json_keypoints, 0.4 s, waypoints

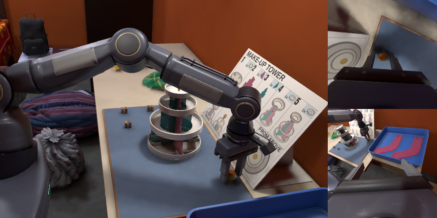R 354 -365 274, 66 54 -52, 58 -81 -11, 110. L 657 81 37, 0 0 -100, -93 -37 0, 42. Camera 348 -528 600, 15 86 -49, 99 -15 5
{"right": {"points": [274.4, -429.7, 336.6, 316.2, -312.0, 281.5, 391.2, -417.2, 267.2]}, "left": {"points": [656.6, 80.4, 157.3, 627.9, 69.1, 37.3, 685.5, 92.2, 37.4]}}

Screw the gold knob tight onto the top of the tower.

{"right": {"points": [274.4, -429.7, 336.6, 316.2, -312.0, 281.4, 391.3, -417.2, 267.2]}, "left": {"points": [656.8, 80.0, 157.2, 637.9, 72.8, 37.2, 675.5, 87.9, 37.2]}}
